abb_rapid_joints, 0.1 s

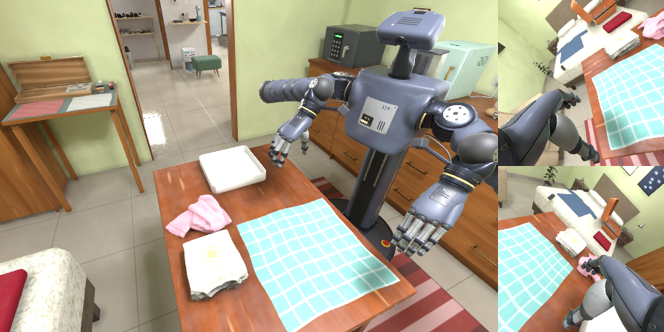R joints 91 21 -71 103 -122 101 -107, 545 -23 237, 0 0 -100, 100 -1 0, 96, tips 15 -11 123, 21 104 125, 4 105 125, -13 105 122, -28 103 103. L joints 51 62 -23 116 63 -96 33, 512 339 213, 0 0 -100, -100 1 0, 96, tips 15 11 123, 21 -104 125, 4 -105 125, -12 -105 122, -28 -104 103. Torso joints 571. Base. Camera 1032 408 679, -47 -65 -60, -80 59 0
T_ROB_R: MoveAbsJ [90.8,20.8,-70.6,102.6,-122.3,101.3,-106.8], vmax, fine, tool0;
T_ROB_R: g_MoveTo 96.0;
T_ROB_R: Set_thumb [15.1,-10.8,123.3];
T_ROB_R: Set_index [21.1,104.2,124.6];
T_ROB_R: Set_middle [4.0,105.1,125.3];
T_ROB_R: Set_ring [-12.5,105.2,121.7];
T_ROB_R: Set_little [-28.1,103.5,102.7];
T_ROB_L: MoveAbsJ [51.2,61.9,-23.1,116.0,62.8,-95.6,33.4], vmax, fine, tool0;
T_ROB_L: g_MoveTo 96.0;
T_ROB_L: Set_thumb [15.2,11.0,123.3];
T_ROB_L: Set_index [21.0,-104.3,124.6];
T_ROB_L: Set_middle [4.0,-105.0,125.3];
T_ROB_L: Set_ring [-12.5,-105.4,121.6];
T_ROB_L: Set_little [-28.1,-103.5,102.7];
Set_torso [571.4];
Set_base [0.0,0.0,0.0];

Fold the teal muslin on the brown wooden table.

T_ROB_R: MoveAbsJ [89.5,20.4,-72.1,102.5,-124.1,100.6,-104.9], vmax, fine, tool0;
T_ROB_R: g_MoveTo 76.5;
T_ROB_R: Set_thumb [15.0,3.3,124.4];
T_ROB_R: Set_index [21.1,90.5,125.2];
T_ROB_R: Set_middle [4.0,92.5,125.3];
T_ROB_R: Set_ring [-12.5,92.6,121.7];
T_ROB_R: Set_little [-27.7,95.2,106.9];
T_ROB_L: MoveAbsJ [51.8,58.9,-25.5,112.6,60.3,-93.9,31.1], vmax, fine, tool0;
T_ROB_L: g_MoveTo 77.3;
T_ROB_L: Set_thumb [15.2,-2.6,124.4];
T_ROB_L: Set_index [21.0,-90.1,125.7];
T_ROB_L: Set_middle [4.0,-92.4,125.3];
T_ROB_L: Set_ring [-12.5,-92.8,121.6];
T_ROB_L: Set_little [-28.1,-95.2,106.9];
